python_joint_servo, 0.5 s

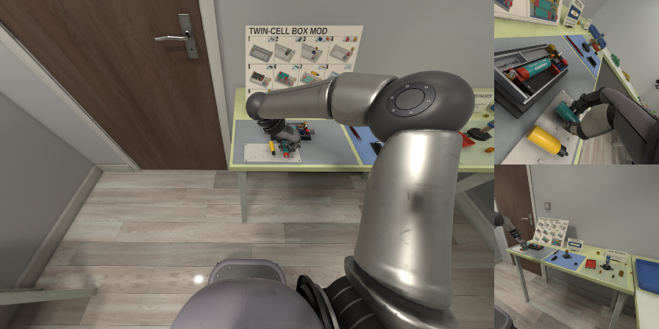R joints 130 13 40 91 -69 -91 146, 500 -131 23, 0 -4 -100, -4 -100 4, 13, tips 13 26 104, 20 51 105, 6 51 105, -8 35 48. Torso joints 595. Base. Camera 124 0 456, 58 1 -82, 1 -100 0
arm.servo_j([2.265, 0.227, 0.697, 1.586, -1.200, -1.590, 2.540])
arm.gripper.move(0.013)
arm.move_thumb(0.013, 0.026, 0.104)
arm.move_index(0.020, 0.051, 0.105)
arm.move_middle(0.006, 0.051, 0.105)
arm.move_ring(-0.008, 0.035, 0.048)
torso.move(0.595)
base.move(0.000, 0.000, 0.000)

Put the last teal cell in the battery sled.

arm.servo_j([2.357, 0.284, 0.695, 1.735, -1.494, -1.452, 2.210])
arm.gripper.move(0.000)
arm.move_thumb(0.014, 0.040, 0.100)
arm.move_index(0.019, 0.044, 0.102)
arm.move_middle(0.005, 0.043, 0.101)
arm.move_ring(-0.008, 0.036, 0.047)
